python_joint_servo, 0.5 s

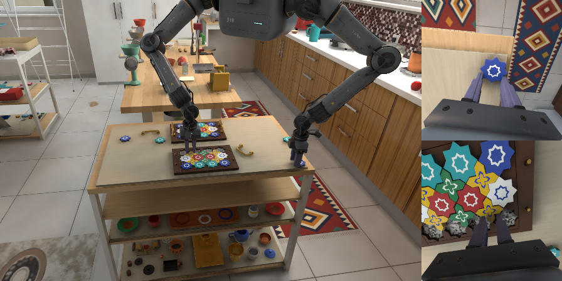R joints 52 24 -108 84 -51 -31 -79, 328 -114 39, 0 0 -100, 70 -72 0, 22. L joints -21 62 -51 108 -19 -43 34, 98 324 32, 0 -1 -100, 78 63 -1, 39. Torso joints 607. Base. Camera 1217 621 785, -70 -49 -51, -58 81 2
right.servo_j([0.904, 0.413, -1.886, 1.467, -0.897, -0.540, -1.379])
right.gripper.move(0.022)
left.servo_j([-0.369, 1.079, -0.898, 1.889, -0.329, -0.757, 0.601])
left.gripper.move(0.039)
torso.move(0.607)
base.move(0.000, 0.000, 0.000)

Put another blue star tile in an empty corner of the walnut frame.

right.servo_j([0.935, 0.632, -1.826, 1.595, -0.914, -0.515, -1.189])
right.gripper.move(0.050)
left.servo_j([-0.257, 0.979, -0.931, 2.018, -0.524, -0.976, 0.477])
left.gripper.move(0.034)
torso.move(0.608)
